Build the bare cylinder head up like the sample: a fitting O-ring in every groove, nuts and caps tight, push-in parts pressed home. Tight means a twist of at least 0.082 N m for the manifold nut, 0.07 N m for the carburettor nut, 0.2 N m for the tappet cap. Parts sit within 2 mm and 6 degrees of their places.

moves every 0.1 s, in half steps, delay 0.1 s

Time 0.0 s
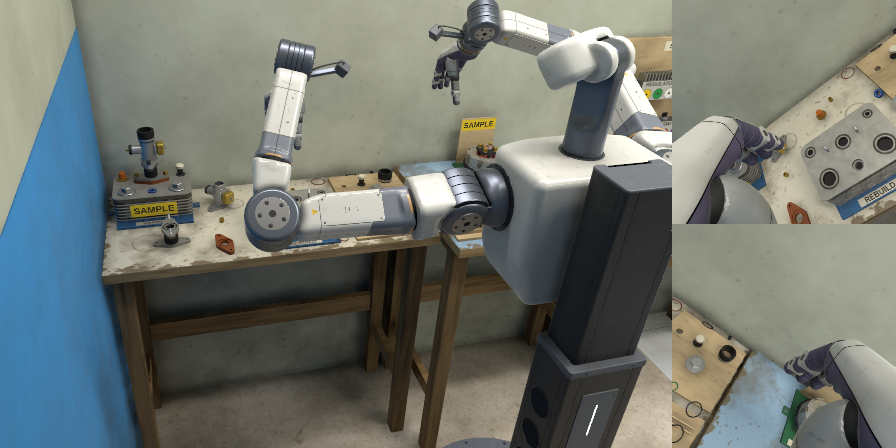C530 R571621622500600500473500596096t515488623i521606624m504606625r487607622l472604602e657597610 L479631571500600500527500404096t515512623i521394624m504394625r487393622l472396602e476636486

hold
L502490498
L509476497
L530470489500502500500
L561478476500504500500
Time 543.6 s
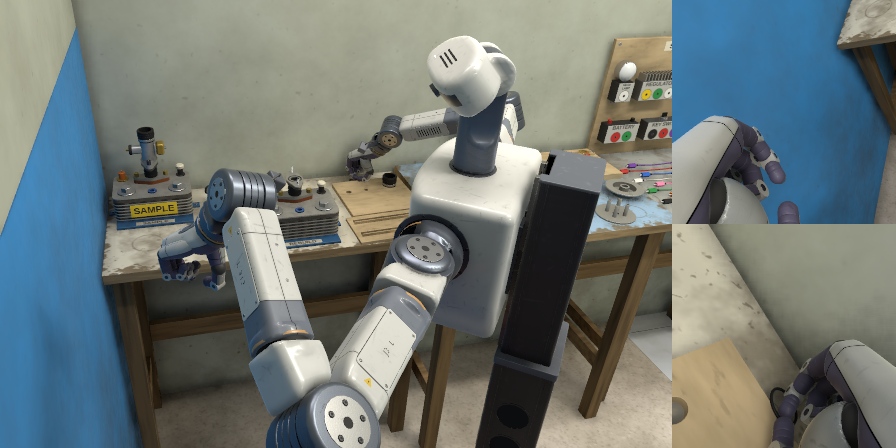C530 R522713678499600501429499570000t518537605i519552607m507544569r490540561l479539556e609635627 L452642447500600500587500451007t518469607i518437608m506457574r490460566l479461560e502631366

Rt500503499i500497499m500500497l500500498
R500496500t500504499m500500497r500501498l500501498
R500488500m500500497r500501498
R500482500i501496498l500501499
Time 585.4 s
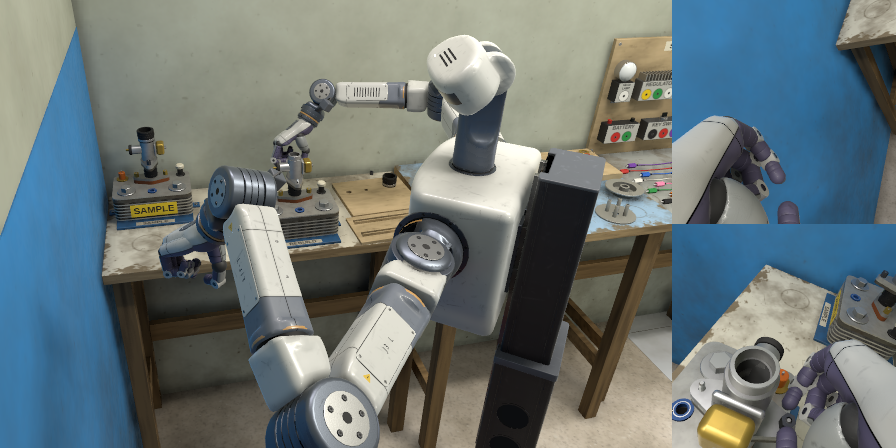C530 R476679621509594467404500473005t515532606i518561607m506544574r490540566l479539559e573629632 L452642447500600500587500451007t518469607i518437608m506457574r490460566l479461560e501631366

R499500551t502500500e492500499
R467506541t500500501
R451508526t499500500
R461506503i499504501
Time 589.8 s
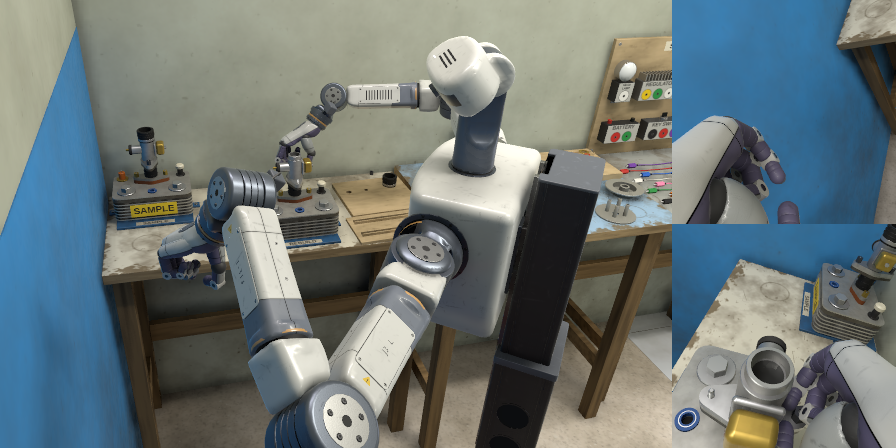C530 R478679620503594466400500491002t517535605i518560608m506544574r490540566l479539560e581627632 L452642447500600500587500451007t518469607i518437608m506457574r490460566l479461560e501631366

R500500512
R497500538t503497502
R493500539500494500500t502495501i499503500
R484500520502482500500t499498500i499501499
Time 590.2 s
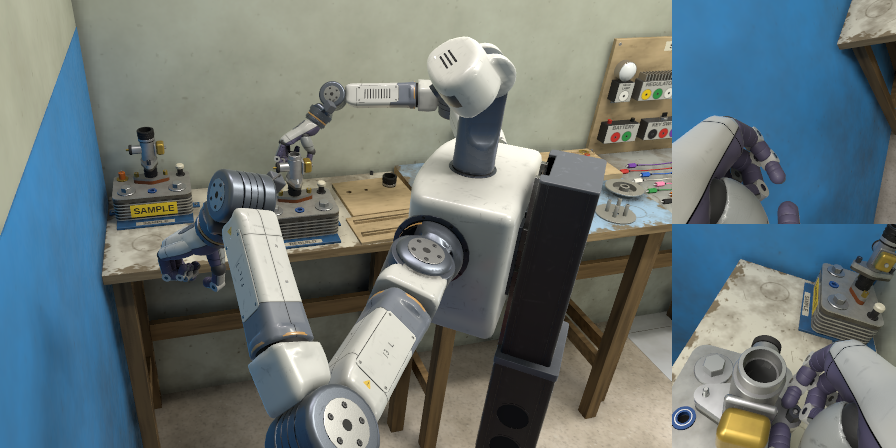C530 R477678622504594466401500489005t519532607i519562609m506544574r490540566l479539560e580628632 L452642446500600500587500451007t518469607i518437608m506457574r490460566l479461560e502631366

R482500511502480502500
R487504502i500500499
Rt499501500
hold
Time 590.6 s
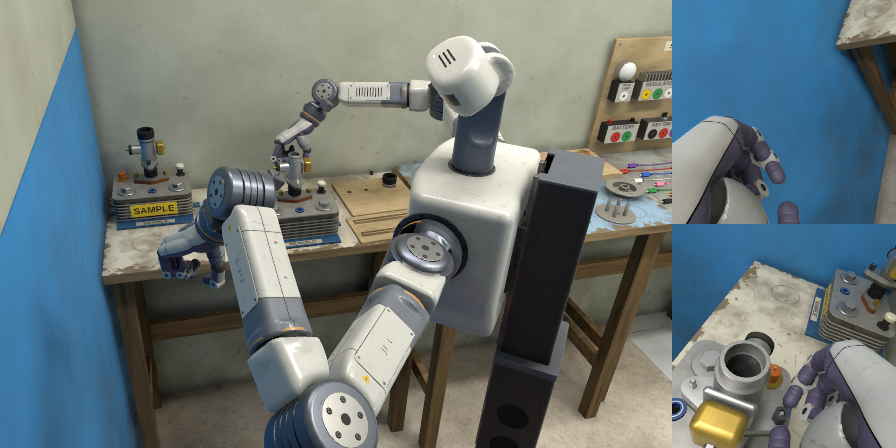C530 R475679624507594467402500479007t518531606i518563608m506544574r490540566l479539560e575628632 L451642448500600500587500451007t518469607i518437608m506457574r490460566l479461560e501631366

hold
R500502502500494500500
R499502504500488500500
R500500500500480500500
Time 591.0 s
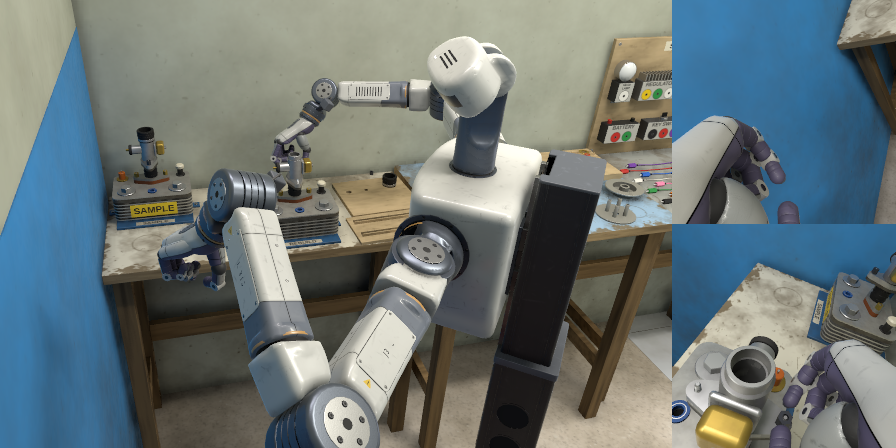C530 R475679623507594467403500477007t517531606i518563608m506544574r490540566l479539560e575628632 L452642447500600500587500451007t518469607i518437608m506457574r490460566l479461560e501631366

R500498498500476500500e472494497
R498500498500470500500
R498500500500466500500
R498502500500466500500
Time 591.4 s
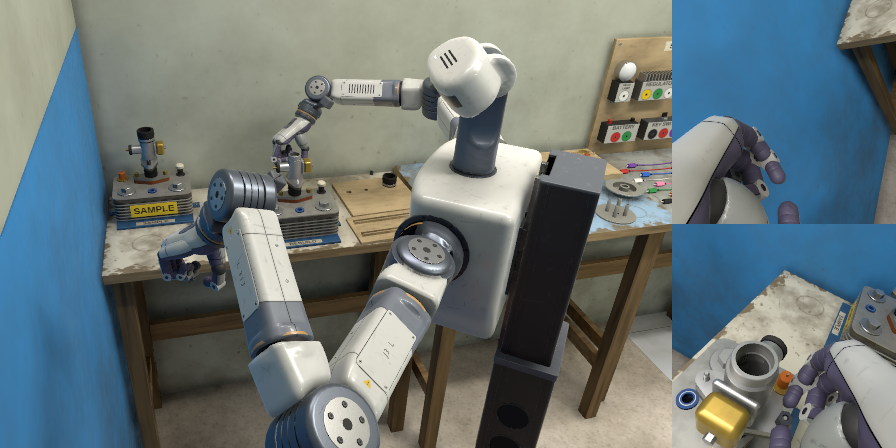C530 R475678623513594469409500460007t517531606i518563608m506544574r490540566l479539560e570628631 L452642447500600500587500451007t518469607i518437608m506457574r490460566l479461560e501631366

R500500500500470500500
R500500500500478500500
R500500500500484498500t500504500i500495500
hold
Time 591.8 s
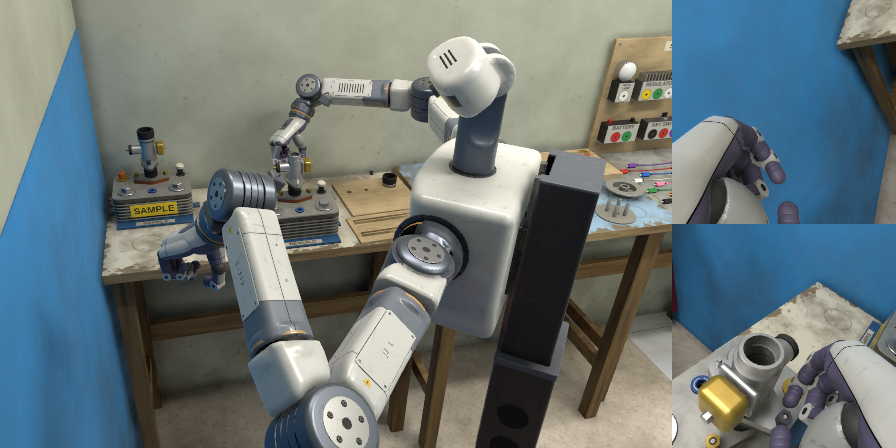C530 R475678623519594473418500442006t517532606i518562608m506544574r490540566l479539560e561629630 L452642447500600500587500451007t518469607i518437608m506457574r490460566l479461560e501631366

Rt500504500
R500500500500502500500i500495500
Rt500497500i500499500
Rt501506496i502492496m500500499r500500498l500500499
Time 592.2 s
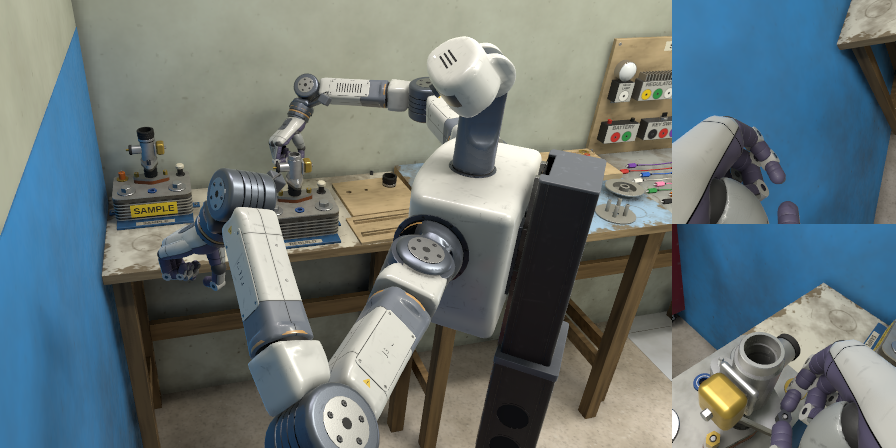C530 R475678623520594473419500442001t517535607i518558608m506543574r490540566l479539560e561629630 L452642447500600500587500451007t518469607i518437608m506457574r490460566l479461560e501631366

R500500500500504500500t502515491i503485490m500500497r500500497l501500497
R502500500500516500500t503520487i504481486
R502500500500530500500m500500497r500500497l501501497
R502500500500536500500t503521487i504479485m500500497r500500497l501500497
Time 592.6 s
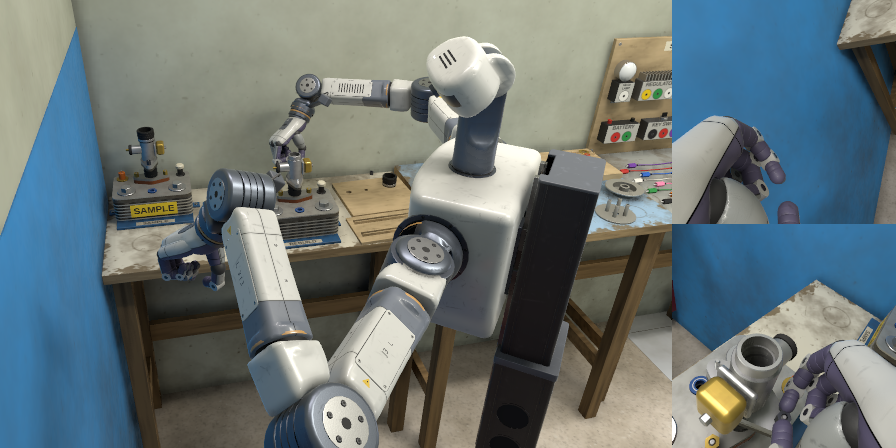C530 R475678623517594471413500450000t517536606i519557608m506543571r490540563l479539557e565629631 L452642447500600500587500451007t518469607i518437608m506457574r490460566l479461560e501631366

R502500500500536502500m500500497r500500497
R500500502500524500500m500500497r500500497l500500498
R500502502500512500500i505478483m500500497r500500497l500500498
hold
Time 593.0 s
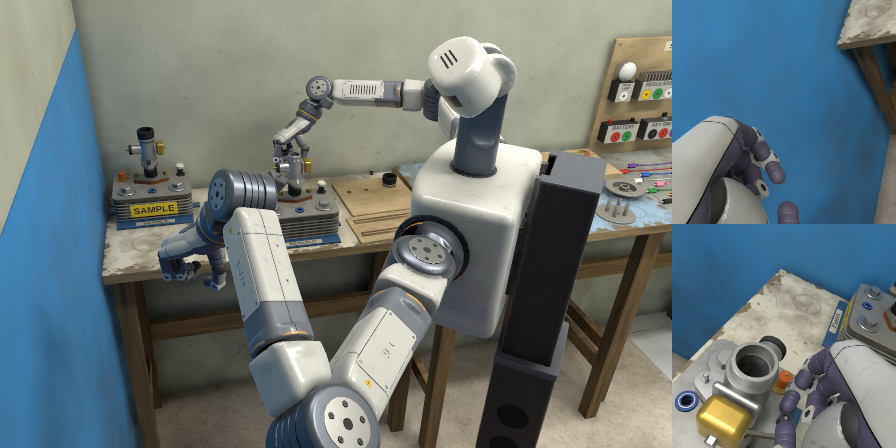C530 R475678623512594468406500465000t515536606i519558609m506544567r491540560l479539554e570629632 L452642447500600500587500451007t518469607i518437608m506457574r490460566l479461560e501631366

Rm500500497r500501498l500501498
hold
hold
Rt503511494i502488492
Rt499500500i500499500m500500501r500499501l500499501
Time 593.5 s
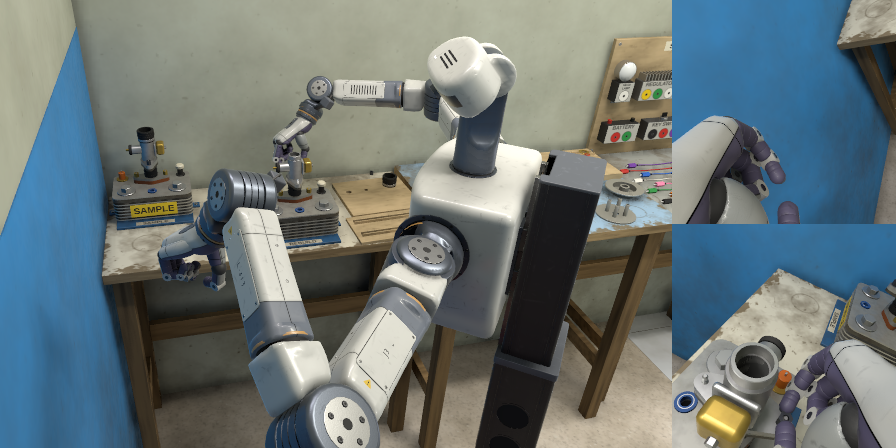C530 R475678623511594468406500466000t515536606i519558609m506544564r491541557l479540552e571629632 L452642447500600500587500451007t518469607i518437608m506457574r490460566l479461560e501631366

Rt500498500i500502500
Rt500496500i500505500
Rt500495501
Rt501497500i500504500m500500501
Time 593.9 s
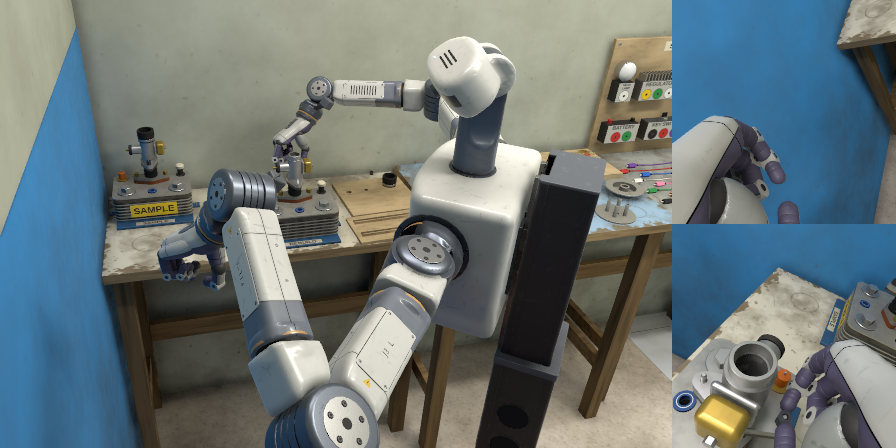C530 R475679623511594469406500466004t514533606i518561609m506544565r491540558l479539553e571629632 L452642447500600500587500451007t518469607i518437608m506457574r490460566l479461560e501631366

Rt502499500i500502499m500500505r500500503l500500502
Rm500500506l500500505
Rt502500500i500500499m500500506r500499503
Rm500500504r499501504
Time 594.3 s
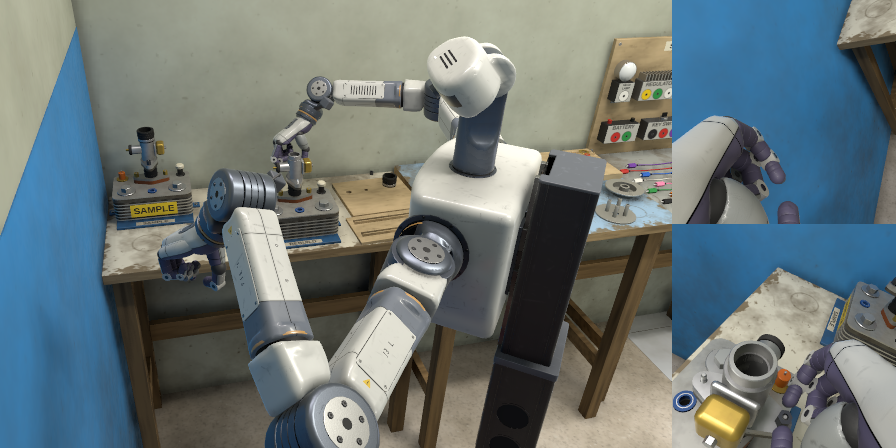C530 R475678623511594468406500466007t516531606i518563608m506543570r491540561l478539556e571629632 L452642447500600500587500451007t518469607i518437608m506457574r490460566l479461560e501631366

Rm500500503r499501504l500500502
hold
R500494502r500500502
R499484504l501500501
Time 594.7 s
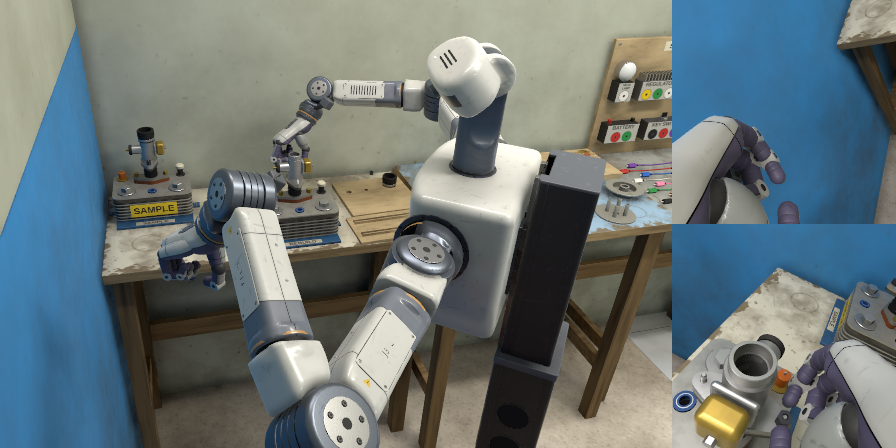C530 R475678623511594468406500466007t517531606i518563608m506543574r490540565l478539559e571629632 L452642447500600500587500451007t518469607i518437608m506457574r490460566l479461560e501631366

R497476506e494484499
R497474506
R497480506
R500490502
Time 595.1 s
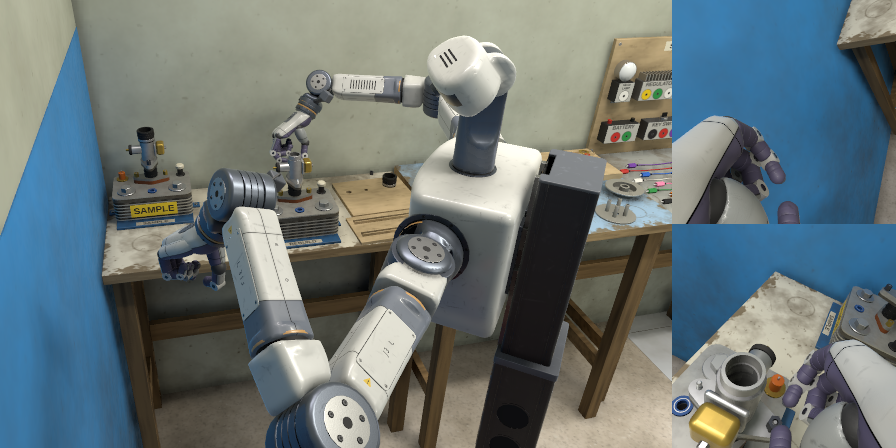C530 R475674624511594469406500466007t517531606i518563608m506543574r490540566l479539559e570627631 L452642447500600500587500451007t518469607i518437608m506457574r490460566l479461560e502631366

hold
hold
hold
R500488500
R500472500
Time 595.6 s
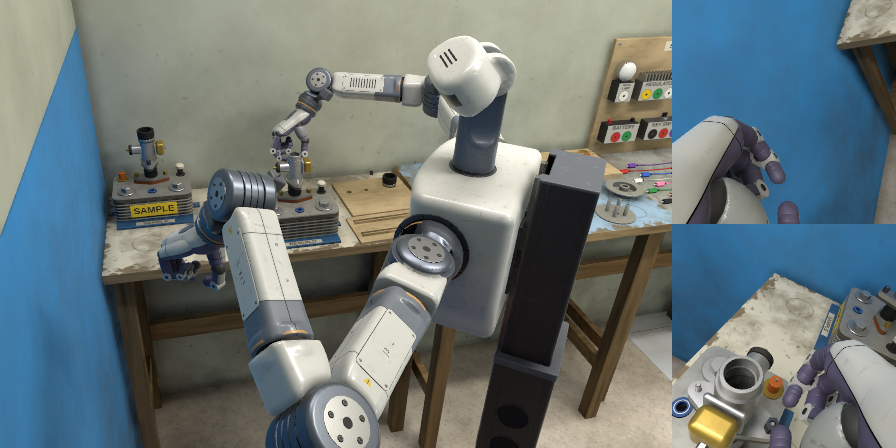C530 R475673624511594468406500466007t517531606i518563608m506543574r490540566l479539559e570626631 L452642447500600500587500451007t518469607i518437608m506457574r490460566l479461560e502631366

R500450500
R500438500
R500430500
R500432500
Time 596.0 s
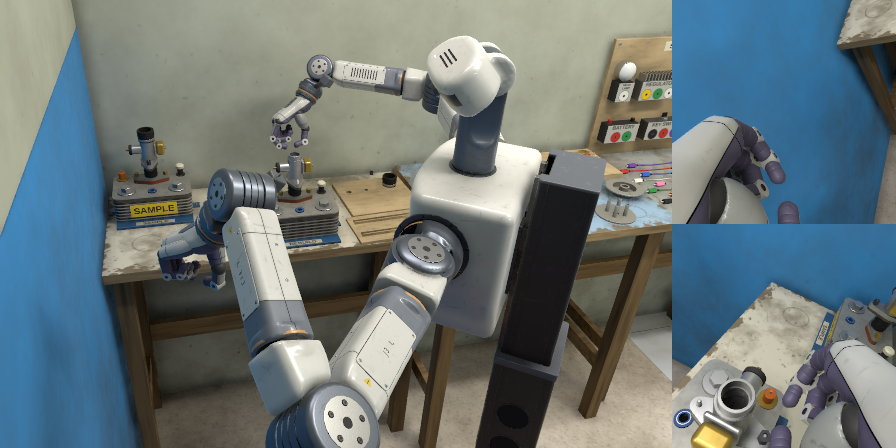C530 R475663624511594468406500467007t517531606i518563608m506543574r490540566l479539559e570624631 L452642447500600500587500451007t518469607i518437608m506457574r490460566l479461560e502631366

R498444500
R498460500e492480497
R500480500
hold
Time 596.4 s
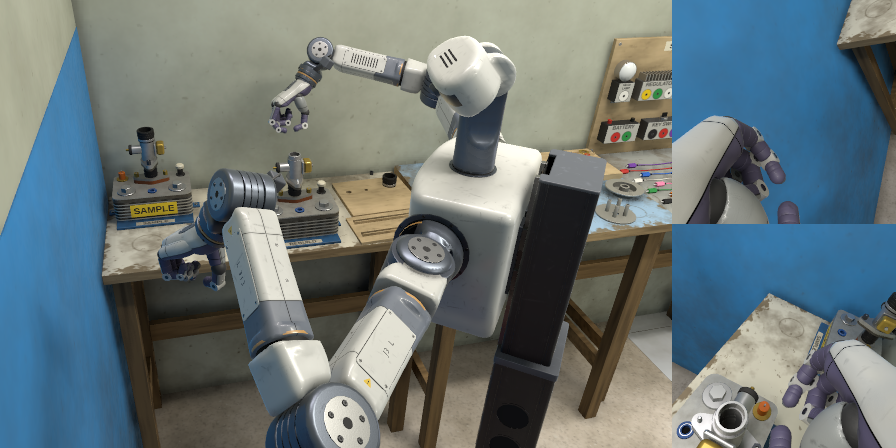C530 R475652624511594469406500466007t517531606i518563608m506543574r490540566l479539559e569620631 L452642447500600500587500451007t518469607i518437608m506457574r490460566l479461560e502631366

hold
hold
B503503505
R500500500 B513511517
B525520533
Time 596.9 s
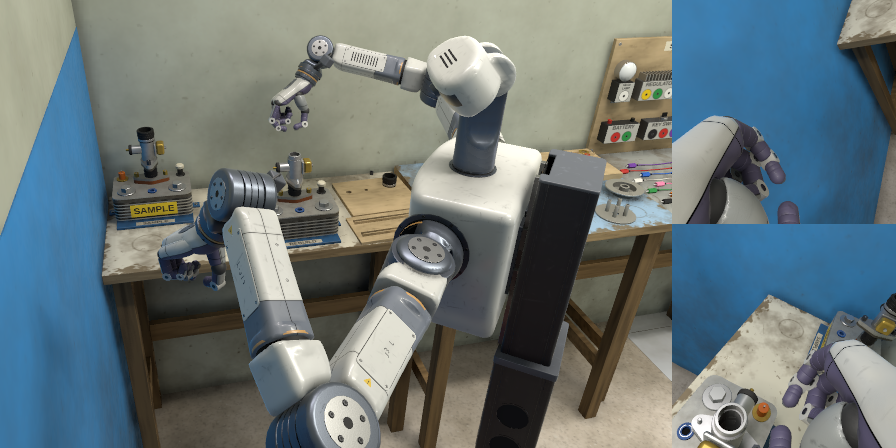C530 R474652624511594468406500466007t517531606i518563608m506543574r490540566l479539559e568619630 L452642446500600500587500452007t518469607i518437608m506457574r490460566l479461560e502631365

R489502494500500498500 B534527546
B538528549
B534523543
R505498505 B523515529
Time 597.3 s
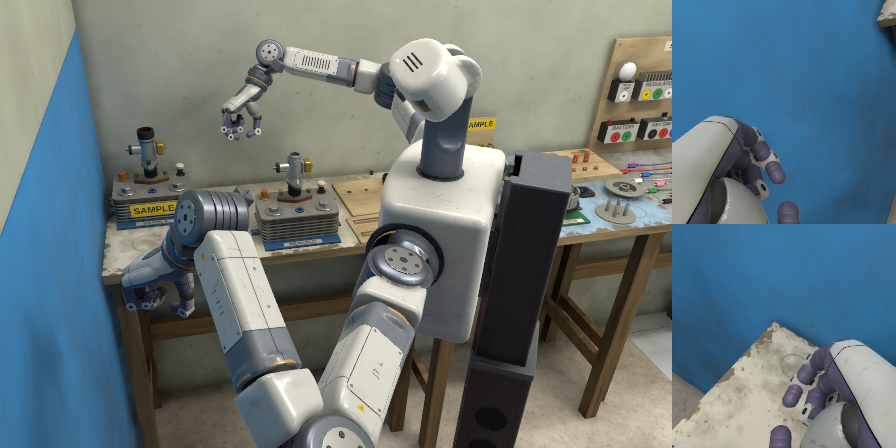C530 R441652606515594470411500455007t517531606i518563608m506543574r490540566l479539559e535619624 L441642427500600500593500463007t518469607i518437608m506457574r490460566l479461560e501631353

B509505512
hold
hold
hold
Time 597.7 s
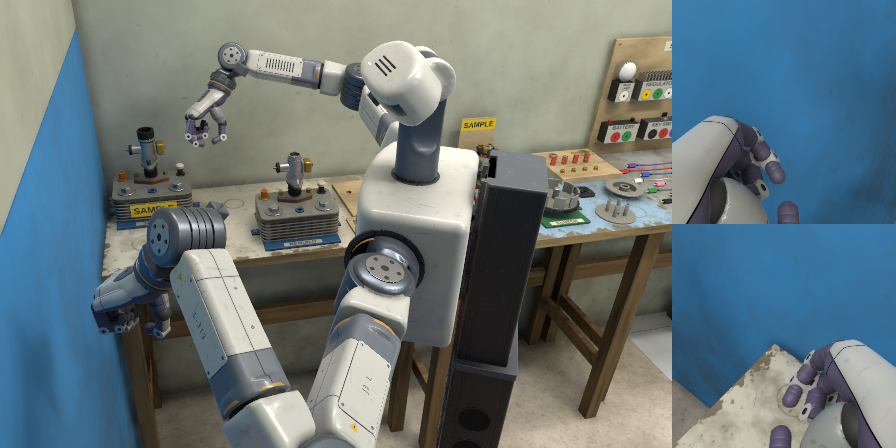C530 R428652598517594471413500450007t517531606i518563608m506543574r490540566l479539559e520619621 L437642419500600500595500468007t518469607i518437608m506457574r490460566l479461560e501631349

hold
hold
hold
hold
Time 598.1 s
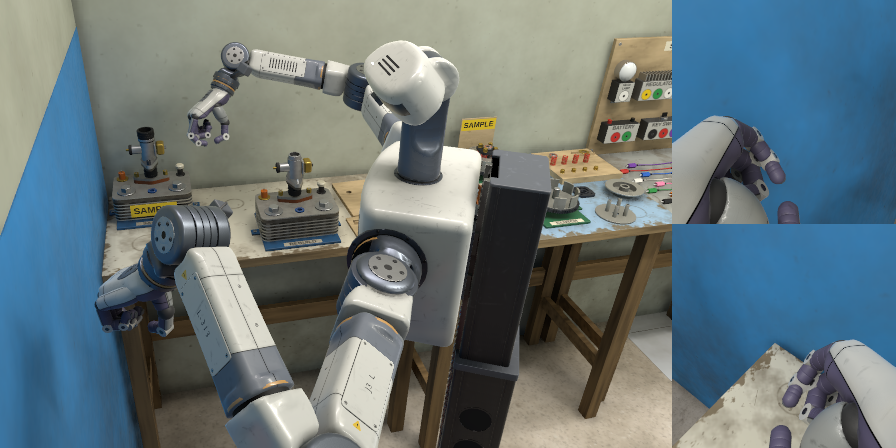C530 R428652598517594471413500450007t517531606i518563608m506543574r490540566l479539559e520619621 L437642419500600500595500468007t518469607i518437608m506457574r490460566l479461560e501631349

Ri499500501
Rt501497505i498505507
Rt501484515i497518516
Rt501472518i497533515
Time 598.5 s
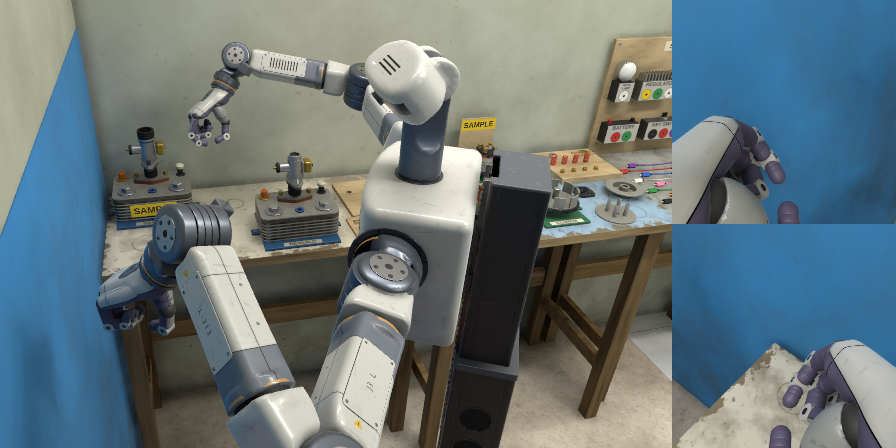C530 R429652598517594471413500450008t517531607i517565610m506543574r490540566l479539559e520619621 L438642419500600500595500468007t518469607i518437608m506457574r490460566l479461560e501631349

Rt498464511i499532508
Rt498472503
Rt497484499i501510498
hold
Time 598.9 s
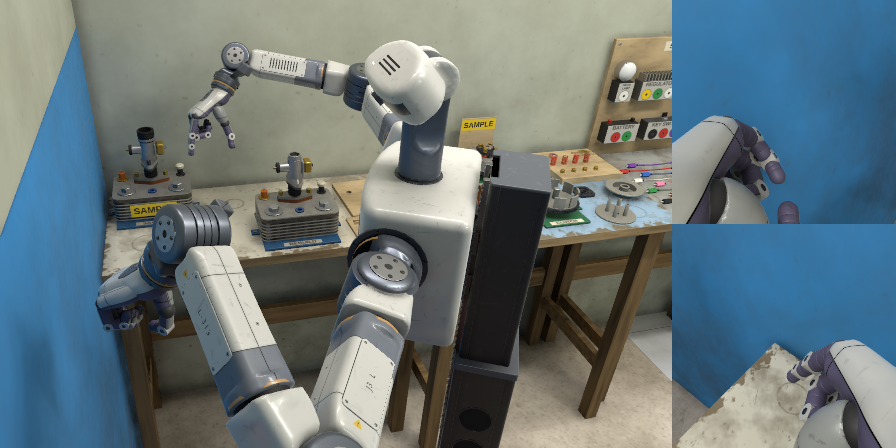C530 R429652598517594471413500450063t517494624i515601625m506543574r490540566l479539559e520619621 L438642419500600500595500468007t518469607i518437608m506457574r490460566l479461560e501631349

hold
hold
hold
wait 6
R504486503502500500500t500516501i500482502
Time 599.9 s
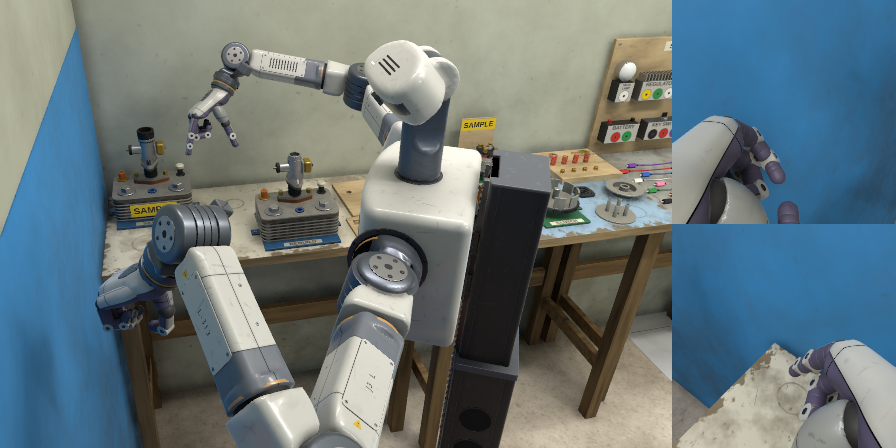C530 R429652598517594471413500450071t515488623i515606623m506543574r490540566l479539559e520619621 L438642419500600500595500468007t518469607i518437608m506457574r490460566l479461560e501631349

R511474508504500501500
R528480523510502504500t500514501i500485501
R550498539513504504500t500511500i500489500
R570516555519504505500t500513500i500488500
